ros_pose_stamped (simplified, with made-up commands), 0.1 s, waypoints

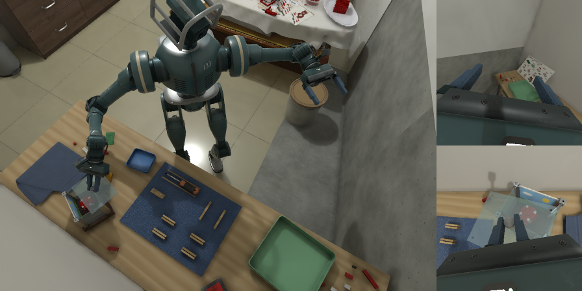R 445 -518 186, 62 -34 -71, -48 -88 0, 21. L 441 451 523, 98 16 -13, 16 -99 1, 110. Base. Camera 965 -102 1308, -47 12 -88, 23 97 1
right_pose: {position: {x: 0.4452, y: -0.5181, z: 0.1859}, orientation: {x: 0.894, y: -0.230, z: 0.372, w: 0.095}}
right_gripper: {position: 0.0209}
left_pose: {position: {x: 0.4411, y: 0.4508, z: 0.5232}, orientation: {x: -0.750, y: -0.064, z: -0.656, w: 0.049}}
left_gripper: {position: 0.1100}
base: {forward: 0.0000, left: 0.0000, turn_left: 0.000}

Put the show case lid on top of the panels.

right_pose: {position: {x: 0.4308, y: -0.5548, z: 0.1879}, orientation: {x: 0.877, y: -0.288, z: 0.365, w: 0.119}}
right_gripper: {position: 0.0000}
left_pose: {position: {x: 0.4411, y: 0.4508, z: 0.5227}, orientation: {x: -0.750, y: -0.064, z: -0.656, w: 0.049}}
base: {forward: 0.0001, left: 0.0003, turn_left: 0.000}
